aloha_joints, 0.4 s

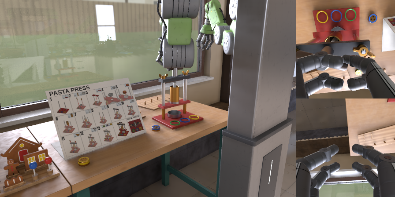R joints 38 23 65 39 122 155 -5, 534 -511 385, 24 -3 -97, 9 100 0, 22, tips 18 -19 146, 18 19 147, -18 19 147, -18 -19 147. L joints -40 10 83 20 62 -149 1, 453 -118 301, -2 0 -100, 18 98 0, 0, tips 1 0 147, 18 -11 108, -18 -11 108, -18 11 108. Torso joints 828. Base. Camera -466 766 509, 75 -60 -28, -63 -78 -2
[-0.696, 0.173, 1.442, 0.341, 1.074, -2.593, 0.011, 0.00, 0.001, 0.000, 0.147, 0.018, -0.011, 0.108, -0.018, -0.011, 0.108, -0.018, 0.011, 0.108, 0.662, 0.404, 1.142, 0.683, 2.128, 2.707, -0.081, 0.17, 0.018, -0.019, 0.146, 0.018, 0.019, 0.147, -0.018, 0.019, 0.147, -0.018, -0.019, 0.147, 0.828, 0.000, 0.000, 0.000]

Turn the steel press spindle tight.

[-0.751, 0.514, 1.089, 0.303, 0.978, -2.479, -0.027, 0.00, 0.000, 0.003, 0.148, 0.018, -0.012, 0.109, -0.018, -0.012, 0.109, -0.018, 0.011, 0.109, 0.667, 0.384, 1.211, 0.620, 2.165, 2.665, -0.050, 0.18, 0.019, -0.019, 0.146, 0.018, 0.019, 0.147, -0.018, 0.019, 0.147, -0.018, -0.020, 0.146, 0.827, 0.000, 0.000, 0.000]
